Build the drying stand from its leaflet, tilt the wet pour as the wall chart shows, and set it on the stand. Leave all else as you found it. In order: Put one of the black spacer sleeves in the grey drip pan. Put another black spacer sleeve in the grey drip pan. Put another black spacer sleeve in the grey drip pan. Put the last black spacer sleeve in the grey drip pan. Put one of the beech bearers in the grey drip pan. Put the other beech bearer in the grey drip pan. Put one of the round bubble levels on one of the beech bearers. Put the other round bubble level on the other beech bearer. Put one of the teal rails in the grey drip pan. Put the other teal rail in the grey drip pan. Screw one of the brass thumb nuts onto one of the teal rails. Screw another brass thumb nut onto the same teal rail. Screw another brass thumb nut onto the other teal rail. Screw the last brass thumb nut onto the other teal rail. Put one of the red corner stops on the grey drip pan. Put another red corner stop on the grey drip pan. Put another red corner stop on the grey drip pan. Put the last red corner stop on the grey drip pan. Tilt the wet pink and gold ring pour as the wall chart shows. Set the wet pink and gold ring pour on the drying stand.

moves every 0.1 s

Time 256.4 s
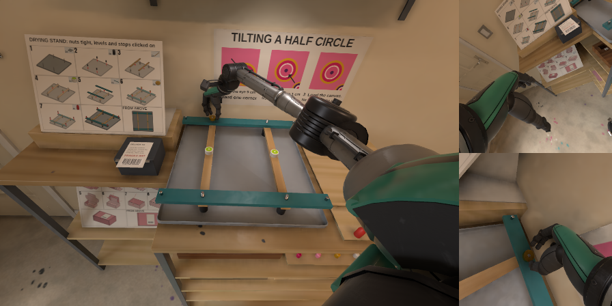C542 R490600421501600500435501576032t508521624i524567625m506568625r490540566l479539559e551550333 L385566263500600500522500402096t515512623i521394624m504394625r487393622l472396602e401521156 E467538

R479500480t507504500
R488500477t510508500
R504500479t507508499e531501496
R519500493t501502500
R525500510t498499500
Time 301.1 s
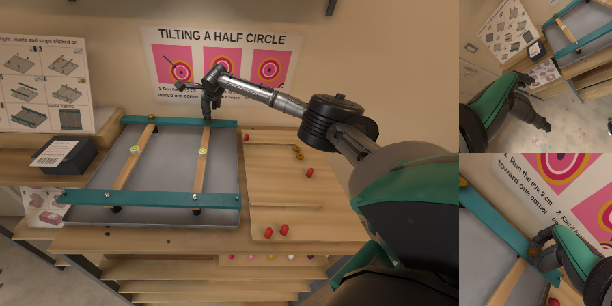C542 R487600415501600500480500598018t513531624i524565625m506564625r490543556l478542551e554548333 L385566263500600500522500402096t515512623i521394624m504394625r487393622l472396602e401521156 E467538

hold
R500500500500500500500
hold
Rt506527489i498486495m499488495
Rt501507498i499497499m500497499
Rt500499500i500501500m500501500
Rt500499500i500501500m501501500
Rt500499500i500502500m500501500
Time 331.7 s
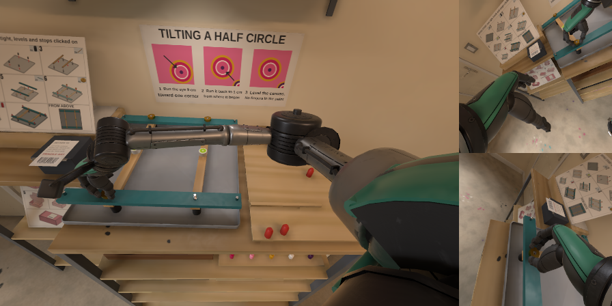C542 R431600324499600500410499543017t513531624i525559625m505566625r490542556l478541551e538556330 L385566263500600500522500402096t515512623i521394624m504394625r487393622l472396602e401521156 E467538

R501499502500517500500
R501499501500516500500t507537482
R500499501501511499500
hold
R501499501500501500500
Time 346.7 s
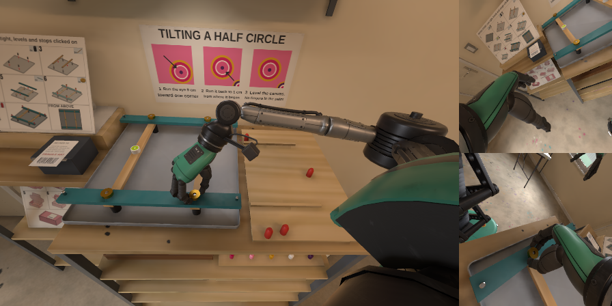C542 R486599325499600500418500443024t515526625i524565625m506565625r490543556l478542551e586551323 L385566263500600500522500402096t515512623i521394624m504394625r487393622l472396602e401521156 E467538

Rt500499500i500503500m500503500
Rt500499500
hold
R498499501
R489499503
R482499504
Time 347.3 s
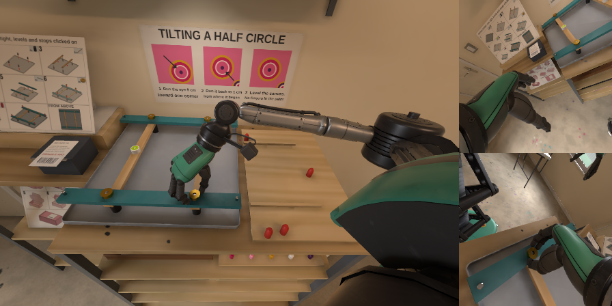C542 R484599325499600500418500443030t515523625i524568625m506568625r490543556l478542551e584552324 L385566263500600500522500402096t515512623i521394624m504394625r487393622l472396602e401521156 E467538

R489500496
R503500487
R513500479t502506499
R518500477t506508499
R522500486t510512499
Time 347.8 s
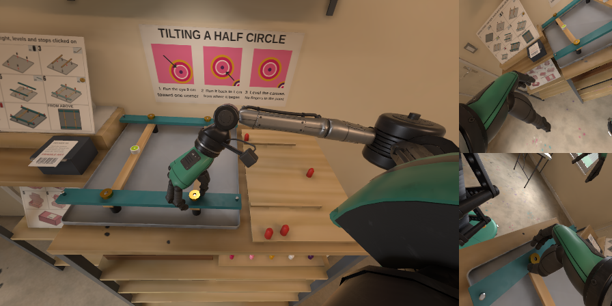C542 R485600321499600501418500443037t509516625i524568625m506568625r490543556l478542551e587551322 L385566263500600500522500402096t515512623i521394624m504394625r487393622l472396602e401521156 E467538

R521499502
R507500517t501501500r500498504l500499504
R491500526t498498500r500499503l500499503
R481500529r500498506l501498506
R480500528
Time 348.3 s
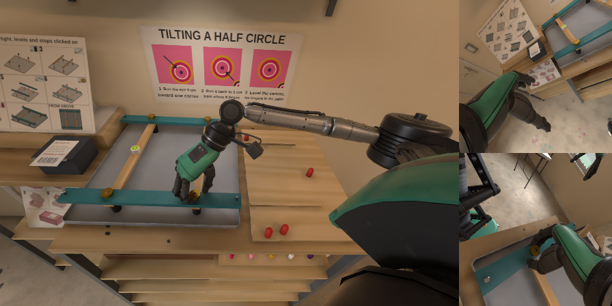C542 R487599327499600500418499442031t515525624i525571626m506570626r490541560l478540555e586551323 L385566263500600500522500402096t515512623i521394624m504394625r487393622l472396602e401521156 E467538

R482500509r500499504
R486500486e490500505
R496499476r500500502l500500501
R506499478r500500502l500500502
R514500478
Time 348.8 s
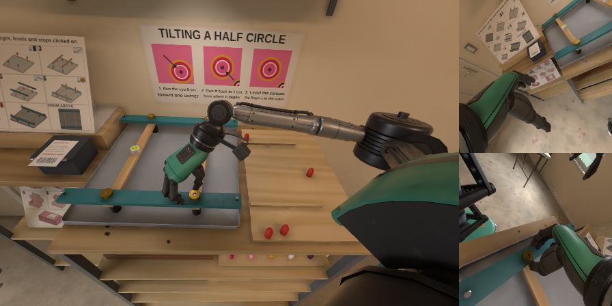C542 R483599324499600501418500443033t507520624i524568625m506568625r490540565l479539559e583552324 L385566263500600500522500402096t515512623i521394624m504394625r487393622l472396602e401521156 E467538

R518500477t509506501
R522499486t512511500
R521499503t507510500
R507500518t501502500
R491501525t498499500
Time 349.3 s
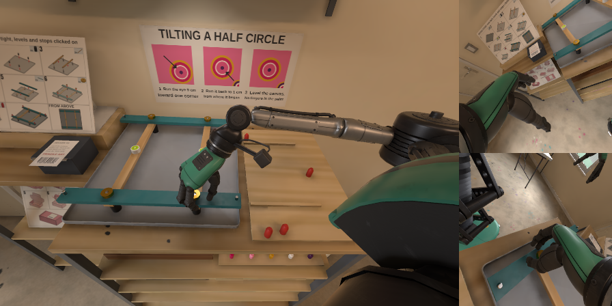C542 R491599322499600501418499443026t518527625i524568625m506568625r490540565l479539559e591549321 L385566263500600500522500402096t515512623i521394624m504394625r487393622l472396602e401521157 E467538

R481500529
R480500528
R482499509
R485499487
R496500477
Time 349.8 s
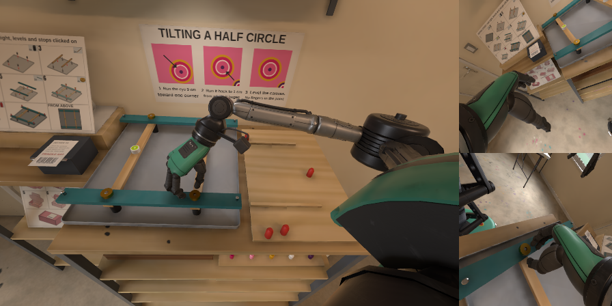C542 R482599327499600500418500443028t515526624i524568625m506568625r490540565l479539559e581553325 L385566263500600500522500402096t515512623i521394624m504394625r487393622l472396602e401521156 E467538

R506500478r500500501
R514500478
R518500477t509505500e519490492
R522500486t512510500
R521499502500500500500t507510499
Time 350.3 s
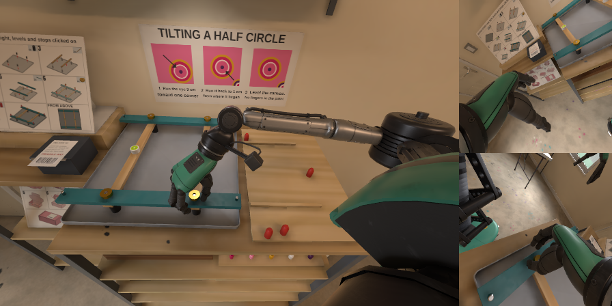C542 R487600318499600500418500442031t514522625i524568625m506568625r490540566l479539560e589550321 L385566263500600500522500402096t515512623i521394624m504394625r487393622l472396602e401521156 E467538

R508500517t500502500
R491501525t498499500
R481500529
R480500529
R481499509
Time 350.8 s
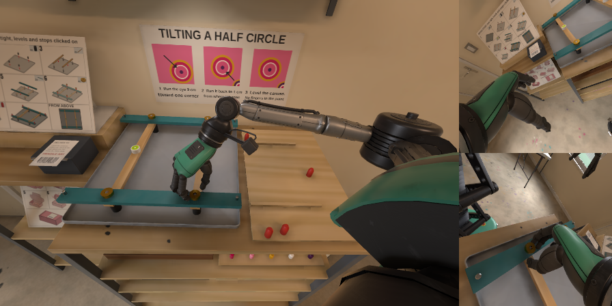C542 R486600328499600500418499442031t516526624i525573626m506569626r490540566l479539560e584552324 L385566263500600500522500402096t515512623i521394624m504394625r487393622l472396602e401521156 E467538

R485499486
R496500477
R507500478
R514500478
R518500477t508505500
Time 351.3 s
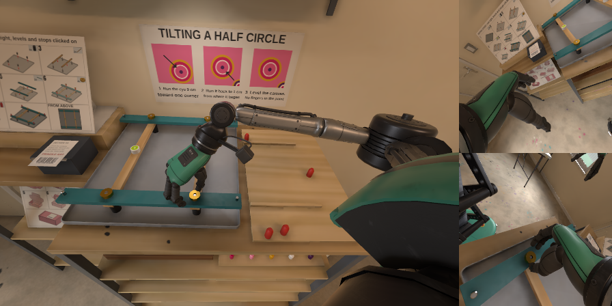C542 R483599323499600501418500442035t507518624i524568625m506568625r490540566l479539560e585552323 L385566263500600500522500402096t515512623i521394624m504394625r487393622l472396602e401521156 E467538

R521500486t511511500
R521499502t506510499
R507499517t501502500
R491501526t498499500e486502508
R481501530
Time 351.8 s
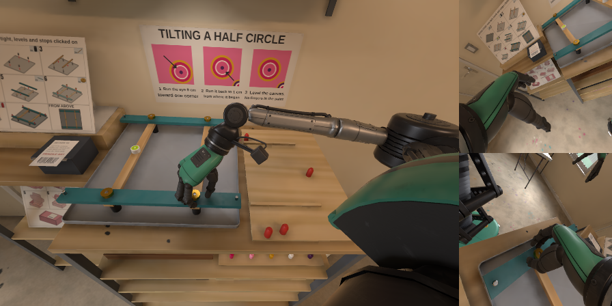C542 R489600324499600500418499442028t517527624i524568625m507572626r490540566l479539560e589550322 L385566263500600500522500402096t515512623i521394624m504394625r487393622l472396602e401521157 E467538

R480500529
R482500509
R485500486
R496499476
R507499478
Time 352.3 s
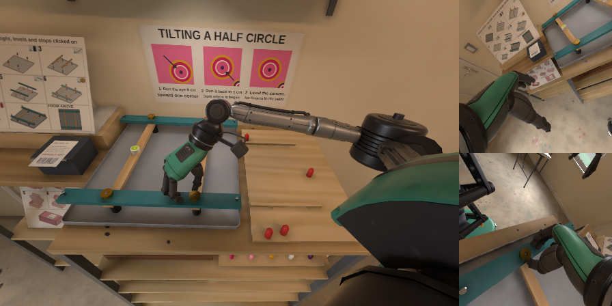C542 R481600325499600501418500442029t512524625i524568625m506568625r490540566l479539560e582553325 L385566263500600500522500402096t515512623i521394624m504394625r487393622l472396602e401521156 E467538

R514500478
R516500476t509504500
R511500481t512510500
R504499491t508511499
Rt501503499
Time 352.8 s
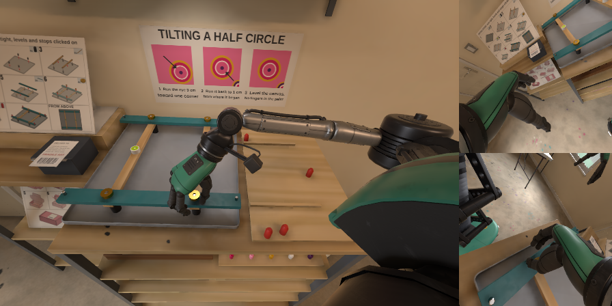C542 R487600318499600501418500442027t517526624i524568625m506568625r490540566l479539560e588551322 L385566263500600500522500402096t515512623i521394624m504394625r487393622l472396602e401521157 E467538

Rt498499500
hold
hold
R511500504
R518500511
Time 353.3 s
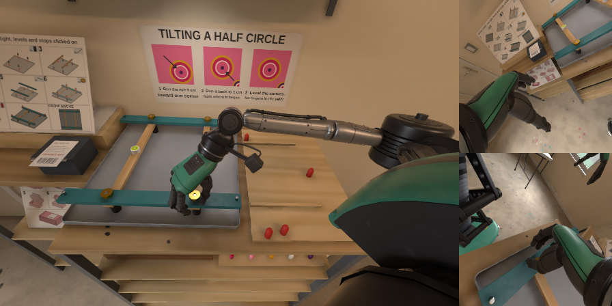C542 R488600318499600500418500442028t516525624i524568625m506568625r490540566l479539560e589550321 L385566263500600500522500402096t515512623i521394624m504394625r487393622l472396602e401521156 E467538

R508500519
R491500525
R481500529
R479500528e476505512
R481500509
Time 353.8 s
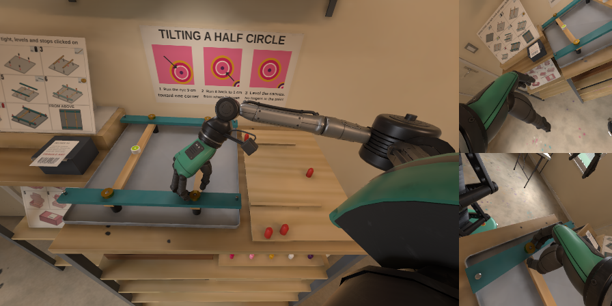C542 R486600329499600500418499442031t516525624i525573626m506569626r490540566l479539560e584552324 L385566263500600500522500402096t515512623i521394624m504394625r487393622l472396602e401521157 E467538

R485500487
R496500477
R507499478
R514500478
R518500476t508505500
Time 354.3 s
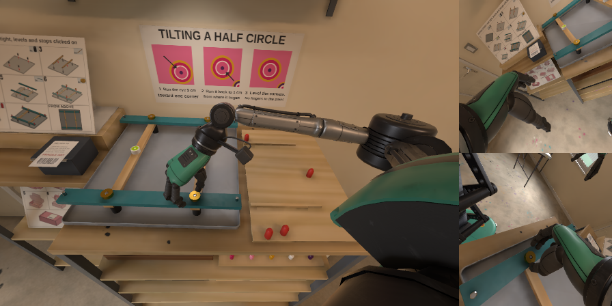C542 R484600322499600501418500442037t507517625i524568625m506568625r490540566l479539560e585552323 L385567263500600500522500402096t515512623i521394624m504394625r487393622l472396602e401521156 E467538

R522499486t511511499
R521499502t507510499
R507500517t501502500
R491500526t498499500
R481500530
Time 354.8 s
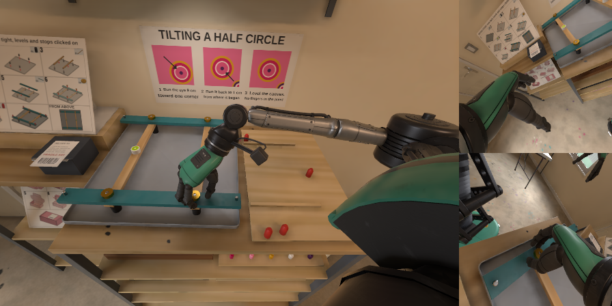C542 R489600324499600500418499442029t517527624i524568625m507572626r490540566l479539560e588551322 L384567263500600500522500402096t515512623i521394624m504394625r487393622l472396602e401521157 E467538

R480500529
R482500509e482503509
R485500486
R496499476
R506499478
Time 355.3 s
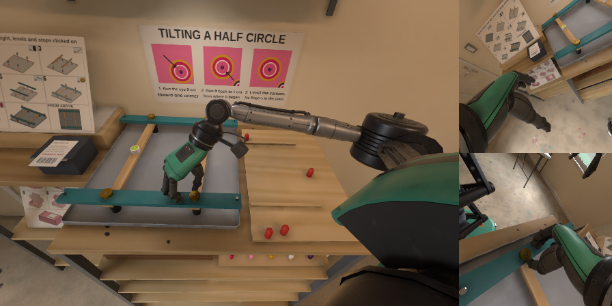C542 R481600326499600500418500442028t515525624i524568625m506568625r490540566l479539560e582552325 L385566263500600500522500402096t515512623i521394624m504394625r487393622l472396602e401521156 E467538

R514500478
R518500477t509505500
R522500486t513510500
R521499502t508510499
R508500517t501502500
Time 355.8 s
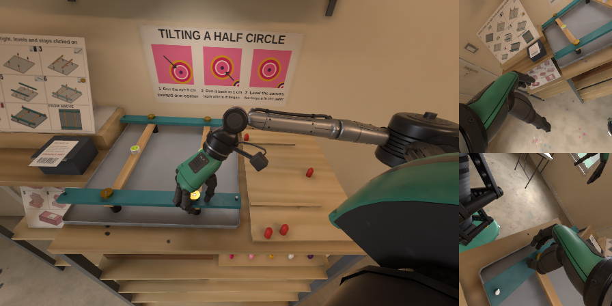C542 R490600320499600501418500442027t518526624i524568625m506568625r490540566l479539560e591549321 L385566263500600500522500402096t515512623i521394624m504394625r487393622l472396602e401521157 E467538

R491500525t498499500
R481500529t497498500
R480500529
R482500509
R485500487e490501505
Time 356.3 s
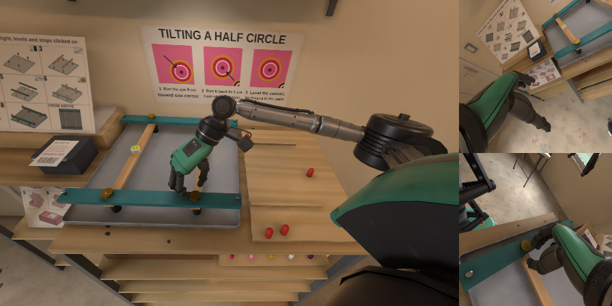C542 R484600331499600500418500442029t515525624i524569625m506568625r490540566l479539560e582553325 L385566263500600500522500402096t515512623i521394624m504394625r487393622l472396602e401521156 E467538

R496500477
R506499478
R514499477
R518500477t508506500
R522500486t511511500
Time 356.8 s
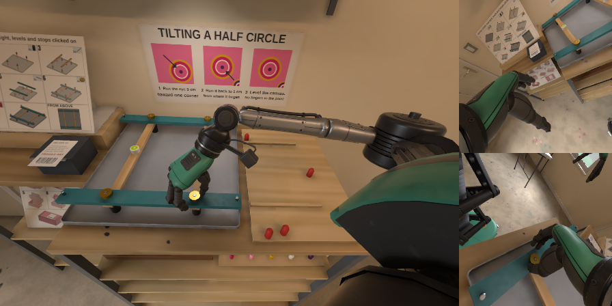C542 R486600319499600501418500442034t512519625i524568625m506568625r490540566l479539560e587551322 L385566263500600500522500402096t515512623i521394624m504394625r487393622l472396602e401521156 E467538

R521499503t506510500
R507500517t501502500
R491501525t498499500
R481500529
R480500529
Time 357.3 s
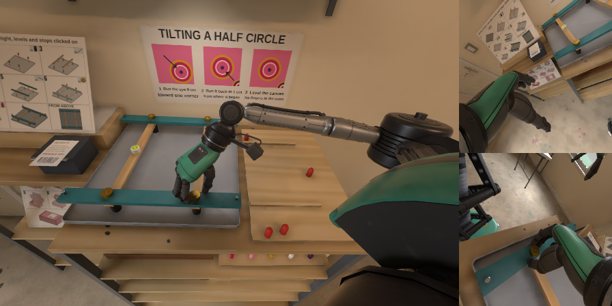C542 R488600326499600500418499442030t516526624i524569625m507573626r490540566l479539560e586551323 L385566263500600500522500402096t515512623i521394624m504394625r487393622l472396602e401521157 E467538

R481500510
R485500487
R496499476
R507499478e511494496
R514500478
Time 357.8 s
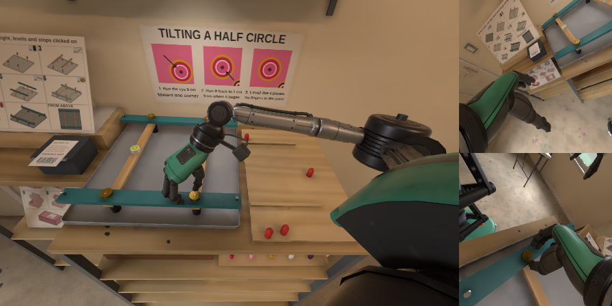C542 R483600324499600501418500442032t507522624i524568625m506568625r490540566l479539560e583552324 L385566263500600500522500402096t515512623i521394624m504394625r487393622l472396602e401521156 E467538

R518500477t509504500
R522500486t512510500
R521499502t507510499
R507500517t501502500
R491500525t498499500
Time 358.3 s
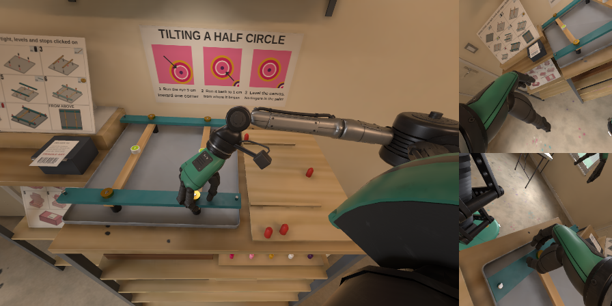C542 R491600322499600501418500443026t517527624i524568625m506568625r490540566l479539560e591549321 L385566263500600500522500402096t515512623i521394624m504394625r487393622l472396602e401521157 E467538

R481500529
R480500528
R481500509
R485499487
R496499477
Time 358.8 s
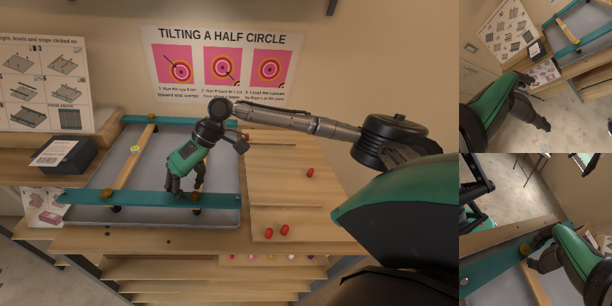C542 R482600329499600500418500442028t515525624i524568625m506568625r490540566l479539560e581553325 L385566263500600500522500402096t515512623i521394624m504394625r487393622l472396602e401521156 E467538

R507499478e511494496
R514500478
R516500476t509505500
R512500480t513510500
Rt510512499
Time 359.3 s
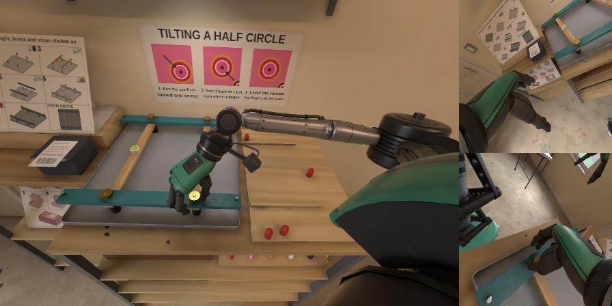C542 R487600318499600501418500442030t515524625i524568625m506568625r490540566l479539560e588551322 L385566263500600500522500402096t515512623i521394624m504394625r487393622l472396602e401521156 E467538

Rt501503500
Rt498499500
hold
hold
R511500504
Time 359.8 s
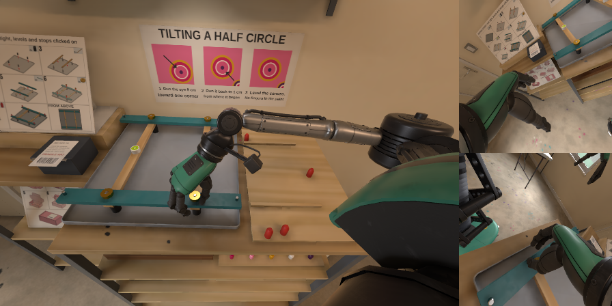C542 R487600318499600501418500442027t516526624i524568625m506568625r490540566l479539560e588551322 L385566263500600500522500402096t515512623i521394624m504394625r487393622l472396602e401521156 E467538

R518500510
R508500519
R492500525
R481500529
R480500529
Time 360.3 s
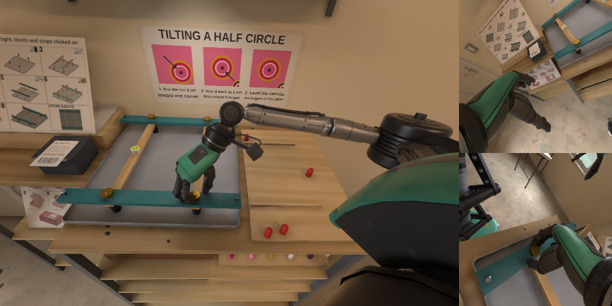C542 R487600327499600500419499442031t516526624i525571626m507571626r490540566l479539560e586551323 L385566263500600500522500402096t515512623i521394624m504394625r487393622l472396602e401521157 E467538

R486499513m500496499
R494499493
R504499483m500501500
R510500483m500501500
R508500489
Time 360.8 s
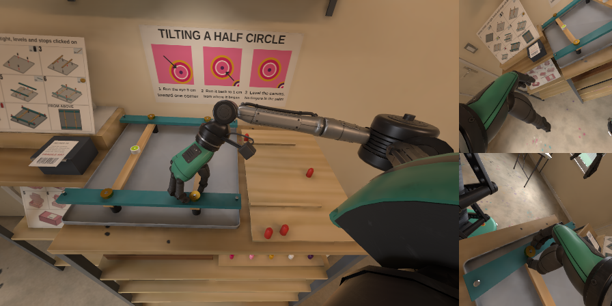C542 R485600326499600501418500442028t516525624i524568625m506569625r490540566l479539560e585552323 L385566263500600500522500402096t515512623i521394624m504394625r487393622l472396602e401521156 E467538

hold
hold
Rt500502500i500498500m500497500
Rt500508500i500492500m500492500
Rt500504500i500499500m500499500
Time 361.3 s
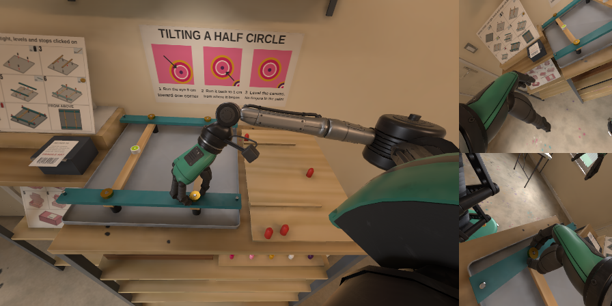C542 R486600324499600501418500442026t516526624i524567625m506567625r490540566l479539560e586552323 L385566263500600500522500402096t515512623i521394624m504394625r487393622l472396602e401521156 E467538

Rt501515495i499496498m500495497r500500498l500500498
Rt503529489i498490496m499489494r500500497
Rt504537483i498484494m499484492r500500497l501500497
Rr500500497
Rt503537483i497483494m499482492r500500497l501501498
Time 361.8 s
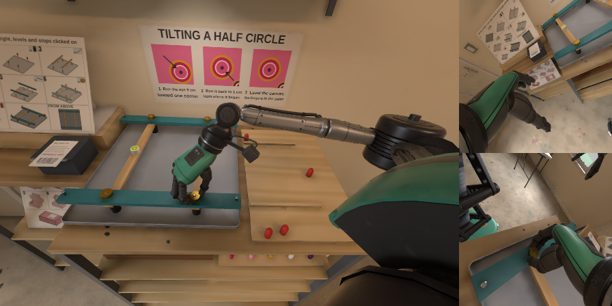C542 R486601324499600500418500442019t516530624i524563624m506565624r490540563l479539557e586552323 L385566263500600500522500402096t515512623i521394624m504394625r487393622l472396602e401521156 E467538

Rr500500497l501501498
Rr500500497l500500498
Ri498484494l500500498
Rr500501497l500500498
R500500500500500500500
Rl500501498
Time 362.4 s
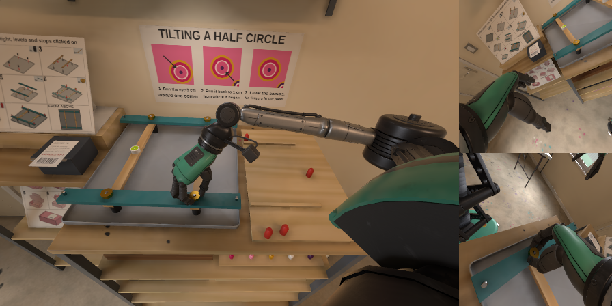C542 R487601324500600500418500442018t515530624i523562624m504564624r490541558l479540552e586552323 L385566263500600500522500402096t515512623i521394624m504394625r487393622l472396602e401521156 E467538

hold
Rr499501499
R500500500
hold
Rr500501499l500501499
hold
Rt502530488i498487496m501485494
Rt501512497i499495499m501494498l500499500
Rt500499500i500501500m499500500r500499501l500499501
Rt500499500m499501500
Rt500499500i500501500m499502500
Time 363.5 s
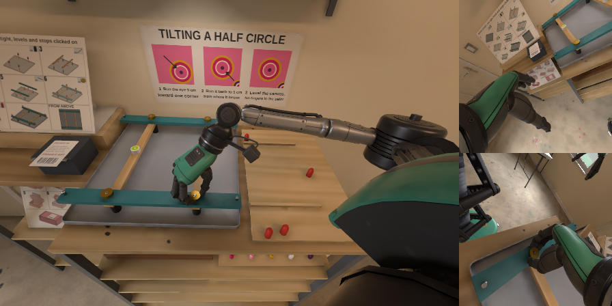C542 R487601324500600500418500442023t515527624i524564625m504566625r490542557l478541551e586552323 L385566263500600500522500402096t515512623i521394624m504394625r487393622l472396602e401521156 E467538

Rt500499500i500502500m500502500
Rm500502500
Rt500499499i500502499
Ri500501500m500499500
R498499500t500498500i500500501m501499500r500500502l501500501
R496498501t500500501i500502501m502499500r500499509l501498508
R496499501t500506501i500497501m502496501
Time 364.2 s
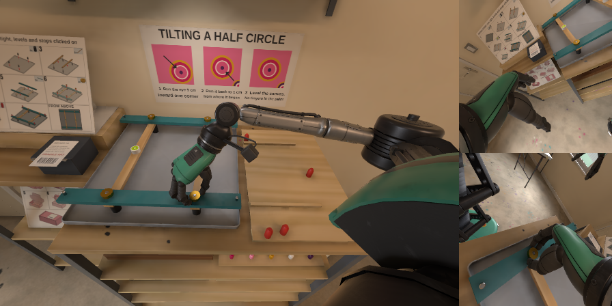C542 R486600325500600500418500442027t515525624i524566625m505567625r490541560l478540554e586552323 L385566263500600500522500402096t515512623i521394624m504394625r487393622l472396602e401521156 E467538

Rt500499500i500496500m501496500
Ri500495500m501495500r500500502
Ri500494500m500495500
Rt500509498i500497499m500498499
Rt502526493i498492497m499492496r500500498l501500498
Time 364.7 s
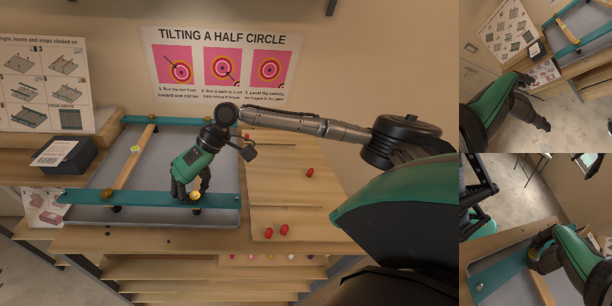C542 R486600325500600500418500442023t515523624i524561626m506561626r490540566l478539559e585552323 L385566263500600500522500402096t515512623i521394624m504394625r487393622l472396602e401521156 E467538

Rt504539485i497486493m499486492r500500497
Rt505541482i497482492m499484491r500500497l501500497
Ri497480492m499483492r500500497
Rm500484492r500500497l501500497
Rr500500497
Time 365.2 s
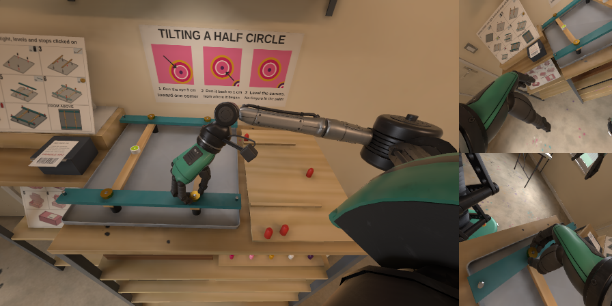C542 R486601325500600501418500442018t514528624i523562625m505559624r490540561l479539555e585552323 L385566263500600500522500402096t515512623i521394624m504394625r487393622l472396602e401521156 E467538

Rm501486493r500500497l500500498
R500499498500501500500r500501497l500500498
R500499498500508500500
R500499498500516500500
R500499498500520500500r500501498l500501499
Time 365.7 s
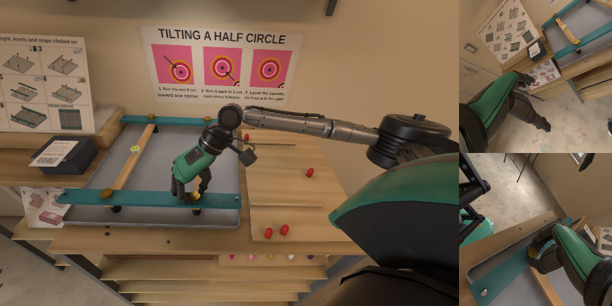C542 R486600325500600501411500455018t512528624i523562625m506560624r490541558l479539553e587551322 L385566263500600500522500402096t515512623i521394624m504394625r487393622l472396602e401521156 E467538

R499499498500522501500
R499499498500521501500
R499499499500520500500t512539483m499484492r499501499l500501499
R499499499500519500500
R499499499500518500500
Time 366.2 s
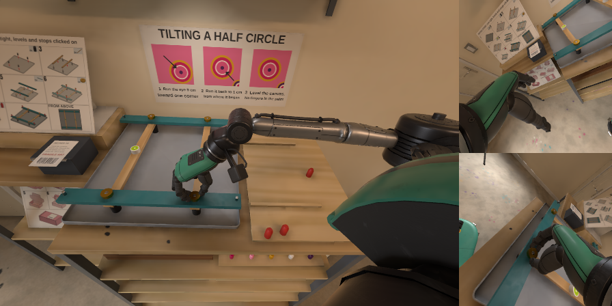C542 R486600325500600501401500489018t509528624i523561625m506561624r490542556l478541551e593549319 L385566263500600500522500402096t515512623i521394624m504394625r487393622l472396602e401521156 E467538

R499499499500518500500
R499499499500517500500t514539482l500501500
R499499499500511501500
R499499499500505501500
hold
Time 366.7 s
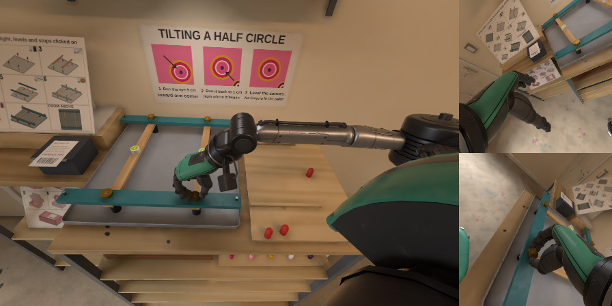C542 R486600325499600500400499508018t510528624i523560625m506561625r490543556l478542551e594548318 L385566263500600500522500402096t515512623i521394624m504394625r487393622l472396602e401521156 E467538

Rt515540481m499483491r500501500
R500500500500500500500
hold
hold
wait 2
Rt510529490i498486495m499488495
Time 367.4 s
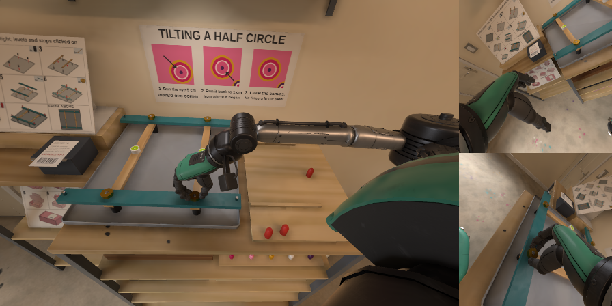C542 R486600325499600500400499508019t513527624i524561625m505561625r490543556l478542551e594548318 L385566263500600500522500402096t515512623i521394624m504394625r487393622l472396602e401521156 E467538

R499499499t503509498i499496499m500496499
Rt500499500i500501500m500501500
Rt500499500i500502500
Rt500499500i500502500m500502500
Rt501499500i500503500m500502500
Rt501496499i500506500m500507500r500499502l500499501
